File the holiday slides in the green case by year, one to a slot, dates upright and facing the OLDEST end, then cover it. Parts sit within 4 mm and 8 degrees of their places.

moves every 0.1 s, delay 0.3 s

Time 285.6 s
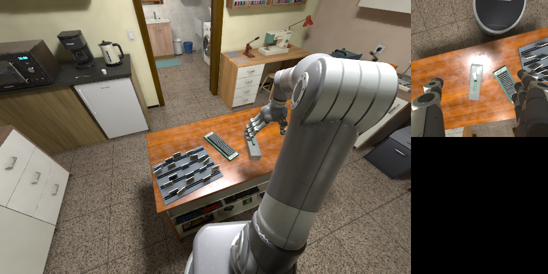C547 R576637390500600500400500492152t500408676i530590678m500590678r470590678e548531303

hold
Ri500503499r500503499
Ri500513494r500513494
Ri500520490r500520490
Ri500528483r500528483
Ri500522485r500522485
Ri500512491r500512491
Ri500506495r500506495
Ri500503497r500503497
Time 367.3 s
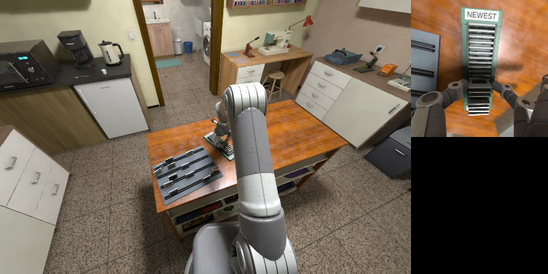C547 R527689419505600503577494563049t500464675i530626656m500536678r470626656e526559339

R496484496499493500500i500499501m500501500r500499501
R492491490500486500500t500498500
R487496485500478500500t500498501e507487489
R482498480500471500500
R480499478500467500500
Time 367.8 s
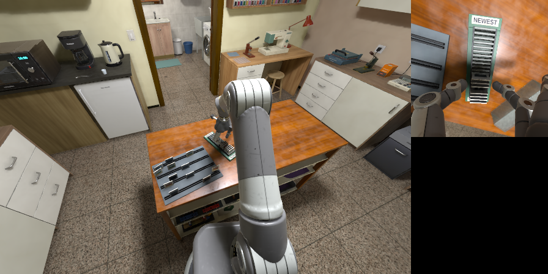C547 R525680417505600504569494572055t500461675i530626656m500539678r470626656e526553335

R479500476500466500500
R479500476500465501500
R479500476499464501500
R480500476499465500500
R479500476500465500500
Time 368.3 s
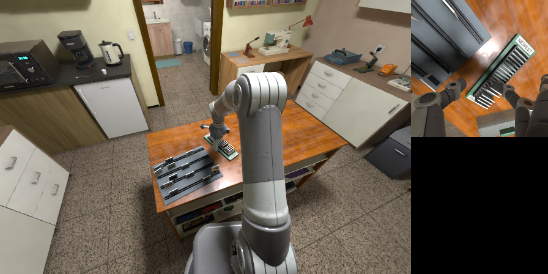C547 R514680405501600507513493599056t500459676i530625656m500539678r470625656e530546328

R479500476500465500500
R479500476499465500500
R479500476499465500500
R478500476499465501500
R479500476499465501500
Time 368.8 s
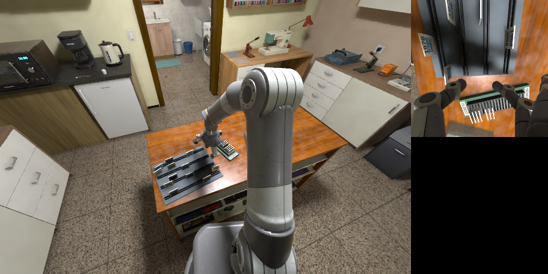C547 R502680391498600506446494584056t500459676i530625656m500539678r470625656e533542323

R479500477500465500500
R479500477500465500500
R478500476499465500500
R479502476499465500500
R479504477500465500500
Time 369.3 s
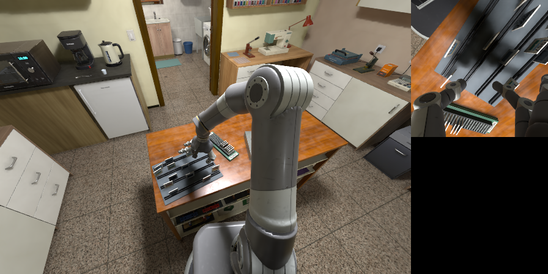C547 R490680378494600503405494531056t500459676i530625656m500539678r470625656e535540321

R480505478500466500500
R482505481499471500500
R486505484499478500500
R491504490500486501500
R496502495500492501500
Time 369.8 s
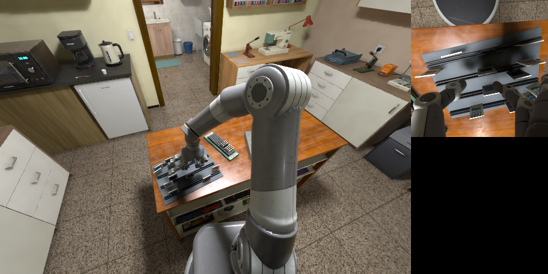C547 R479682365495600498406494466056t500459676i530625656m500539678r470625656e535541322

R498502498
hold
R500501500
hold
hold
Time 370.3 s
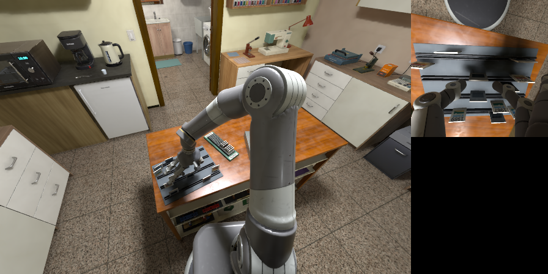C547 R476684362494600497412494453056t500459676i530625656m500539678r470625656e534542324

hold
R500502501
R500506501
R500510501
R501512501500499499500
R501511500
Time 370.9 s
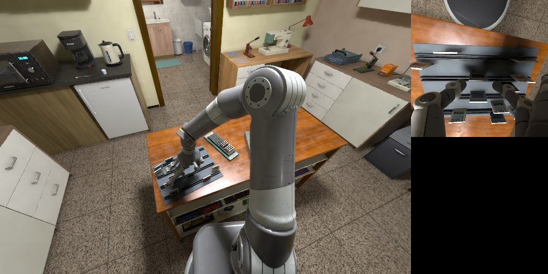C547 R476684362494600497412493453056t500459676i530625656m500539678r470625656e534543325

R500510500500500500500
R500506500
R500503500
hold
R500501500
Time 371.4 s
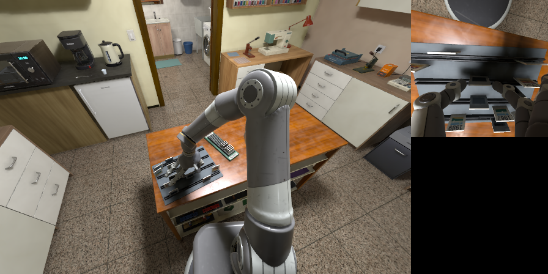C547 R477690363495600497412494452056t500459676i530625656m500539678r470625656e532546328

hold
hold
Rt500506500i500501499m500494500r500501499
hold
hold
hold
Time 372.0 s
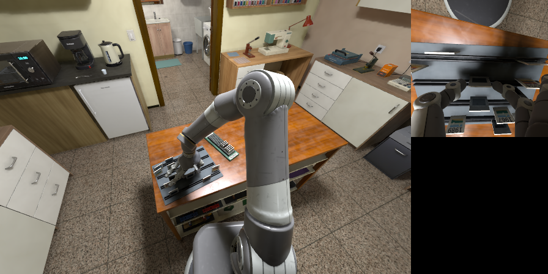C547 R477691363495600497412494453056t500459676i530625656m500539678r470625656e532546328

Rt500504500m500496501
Rt500505499m500494500
Rt500506499m500492500
Rt500507499m500491499
Rm500490498
Rt500507499m500490497
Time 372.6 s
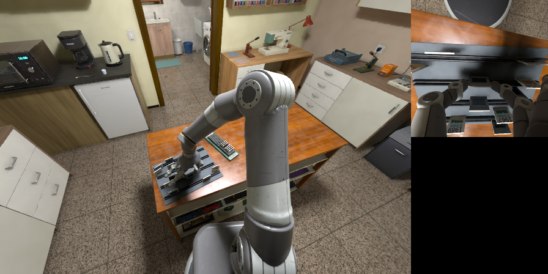C547 R477691363495600497412494452046t500465676i530626656m500534679r470626656e532546328

hold
hold
R500496499
R500489499
R500478500
R500469501
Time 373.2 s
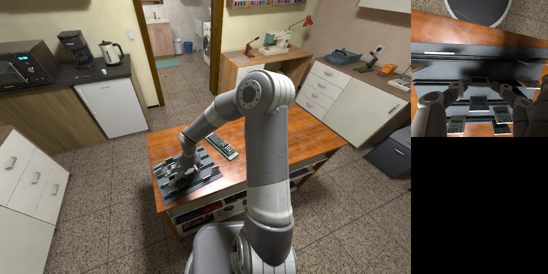C547 R477690362495600497412494452045t500465676i530626656m500534679r470626656e532546328

R501466501500501500500
R503470502500504500500e510488483
R506480507499510500500
R510491513499518500500
R515498518500526500500
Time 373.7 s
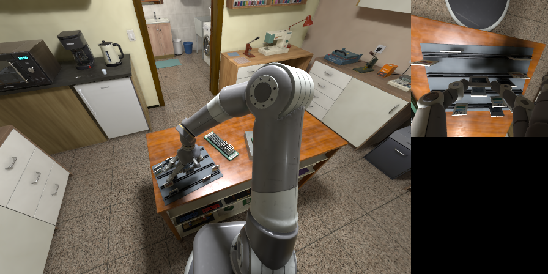C547 R477675363494600498411494455045t500465676i530626656m500534679r470626656e537538319

R518499521500531500500
R521499524500534500500
R522500525500536500500
R522500525500536500500
R521500525500536500500
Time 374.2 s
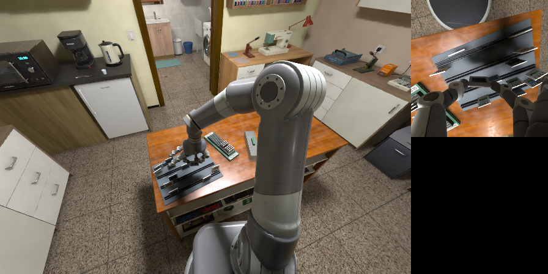C547 R486672373494600500400494504045t500465676i530626656m500534679r470626656e537537317

R521500525500536500500
R522500525500536499500
R521500525501536499500
R521500525501536500500
R521500525500536500500
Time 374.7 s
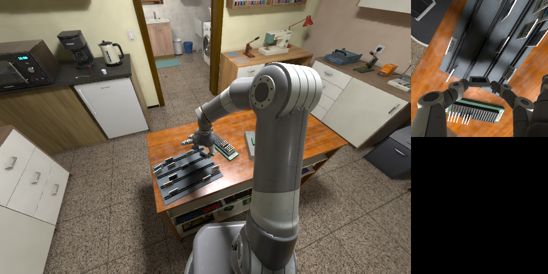C547 R498672388495600503428494569045t500465676i530626656m500534679r470626656e536539319

R521500525500536500500
R520500524501536500500
R521500525501536499500
R521500525500536499500
R522501525500536500500
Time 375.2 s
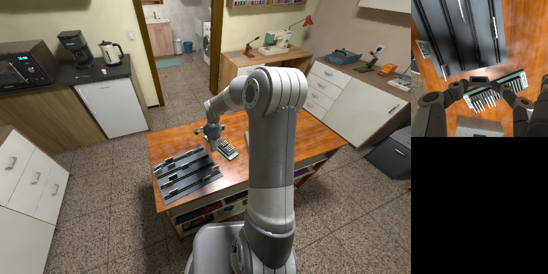C547 R509673402499600506490494599045t500465676i530626656m500534679r470626656e533542324

R521503525501536500500
R520504524501534499500
R517504521500529500500
R514504517500524500500
R510502511501516499500
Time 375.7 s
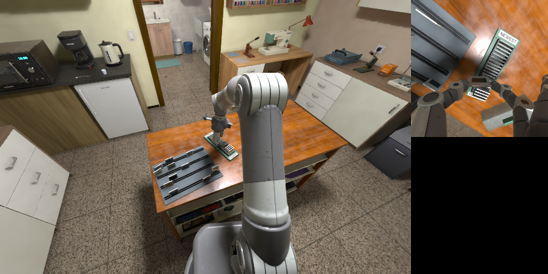C547 R521674416503600505557494582045t500465676i530626656m500534679r470626656e529549332

R504501505501508499500
R502502502
R501503501
R500502500
hold
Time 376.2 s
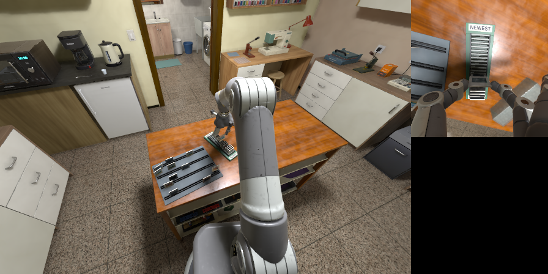C547 R526675421505600504577494564045t500465676i530626656m500534679r470626656e528553336

hold
hold
R500503499502501499500
R499507498503501497500
R498511497504500495500
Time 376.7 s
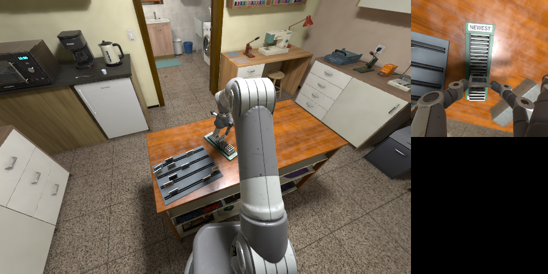C547 R526676421505600504576494564045t500465676i530626656m500534679r470626656e528554335

R498515498505500495500
R498514498503500497500e494502501
R500511499501500498500e499504503
R501508500
R499506499
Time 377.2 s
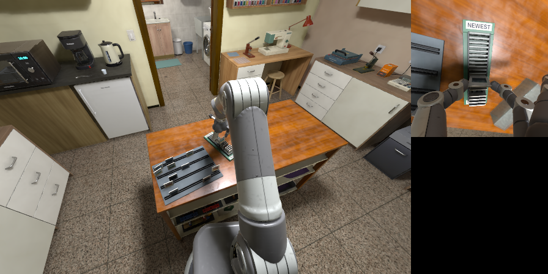C547 R525682420512599510576484563045t500465676i530626656m500534679r470626656e523554335

R498504499
R498503498
R500504499499500502500
R501506501498500503500
R503509503496500505500
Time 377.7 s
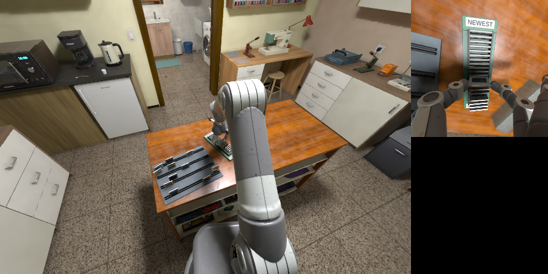C547 R525685420513599511576484563045t500465676i530626656m500534679r470626656e523555336

R504510503495500506500
R503508502496500505500
R502505501
hold
hold
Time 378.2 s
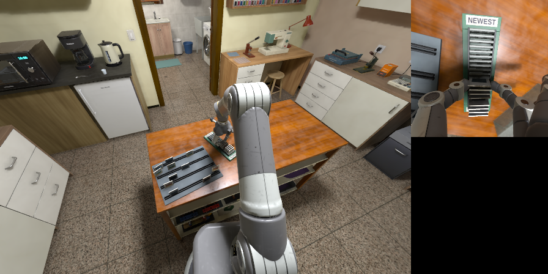C547 R526690421505600504577494564043t500467676i530626656m500533678r470626656e528559340

Rt500499500m500499500
R500499500
R500497500m500501500
R500494500t500499500m500502500
R500487499t500497500m500503500
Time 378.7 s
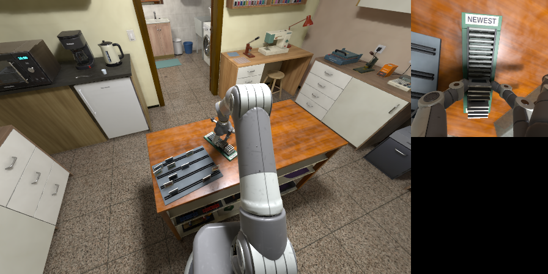C547 R526690421504600504577495564045t500466676i530626656m500534679r470626656e529560341

R500481499t500495500m500504500
R499481498500497500500t500494500i500499501m500504500r500499501
R498484495500493500500
R496491489499486500500
R494497483499478500500
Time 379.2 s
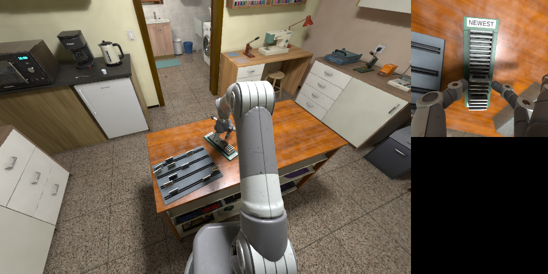C547 R526682421504600504576494565053t500462676i530626656m500538679r470626656e529556338

R491500478500471500500
R490499475500467500500
R490499473500465500500
R490500473500464500500
R490500473499465500500
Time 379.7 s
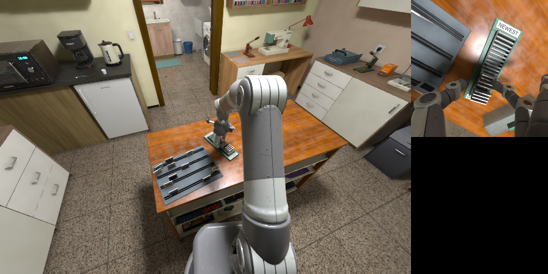C547 R522680411502600505539494592057t500459676i530625656m500539679r470625656e533549331

R489500473499465500500
R489500473500464500500
R489500473500464500500
R490500473499465500500
R490500474499465500500
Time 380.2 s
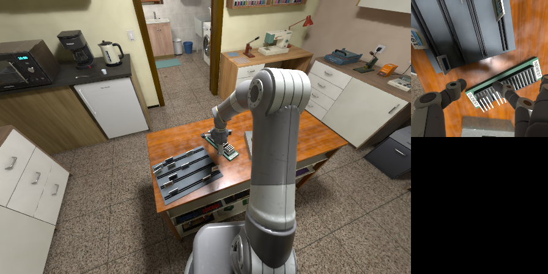C547 R516680395498600506470494595057t500459676i530625656m500539679r470625656e538542324

R489500473499465501500
R489500473499465501500
R490500474500464500500
R489500474500464500500e510496494
R489501473499465500500e510498495
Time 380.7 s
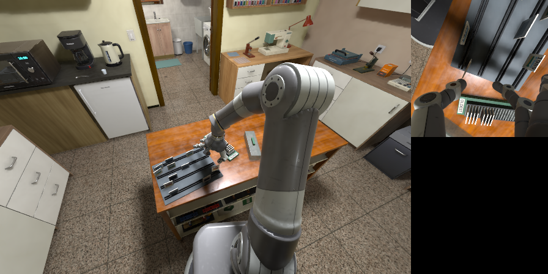C547 R510680380495600503416494554057t500459676i530625656m500539679r470625656e544538318

R490502473499465500500e508499496
R489503474500465500500
R490505475500467500500
R491506478499471500500
R493505483499477500500
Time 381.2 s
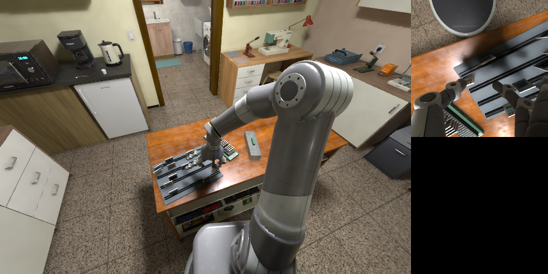C547 R504681365494600500401494487057t500459676i530625656m500539679r470625656e548537315

R495504489500485500500
R497502494500492501500
R499502497
hold
R500501500
